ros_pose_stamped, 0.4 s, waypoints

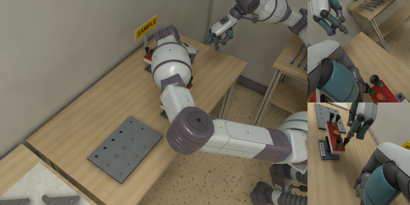R 680 -36 238, 0 0 -100, 52 86 0, 0, tips 29 54 100, 26 60 154, 9 55 93. L 704 179 216, 2 2 -100, 3 100 2, 0, tips 38 -60 105, 25 -67 156, 8 -55 99. Camera 92 997 1123, 47 -47 -75, -71 -71 0
right_pose: {position: {x: 0.6798, y: -0.0363, z: 0.2382}, orientation: {x: -0.268, y: -0.964, z: 0.000, w: 0.002}}
right_gripper: {position: 0.0000}
right_thumb: {thumb_x: 0.0294, thumb_y: 0.0545, thumb_z: 0.1000}
right_index: {index_x: 0.0259, index_y: 0.0602, index_z: 0.1539}
right_middle: {middle_x: 0.0086, middle_y: 0.0545, middle_z: 0.0929}
left_pose: {position: {x: 0.7040, y: 0.1786, z: 0.2159}, orientation: {x: 0.014, y: 1.000, z: 0.012, w: 0.008}}
left_gripper: {position: 0.0000}
left_thumb: {thumb_x: 0.0377, thumb_y: -0.0596, thumb_z: 0.1049}
left_index: {index_x: 0.0247, index_y: -0.0669, index_z: 0.1556}
left_middle: {middle_x: 0.0079, middle_y: -0.0548, middle_z: 0.0992}

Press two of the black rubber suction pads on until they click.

right_pose: {position: {x: 0.6798, y: -0.0245, z: 0.2372}, orientation: {x: -0.268, y: -0.963, z: -0.012, w: -0.002}}
right_thumb: {thumb_x: 0.0296, thumb_y: 0.0550, thumb_z: 0.1006}
right_index: {index_x: 0.0261, index_y: 0.0589, index_z: 0.1535}
right_middle: {middle_x: 0.0083, middle_y: 0.0541, middle_z: 0.0925}
left_pose: {position: {x: 0.7034, y: 0.1829, z: 0.2218}, orientation: {x: 0.005, y: 1.000, z: 0.008, w: 0.009}}
left_thumb: {thumb_x: 0.0301, thumb_y: -0.0551, thumb_z: 0.0998}
left_index: {index_x: 0.0260, index_y: -0.0600, index_z: 0.1542}
left_middle: {middle_x: 0.0083, middle_y: -0.0544, middle_z: 0.0927}
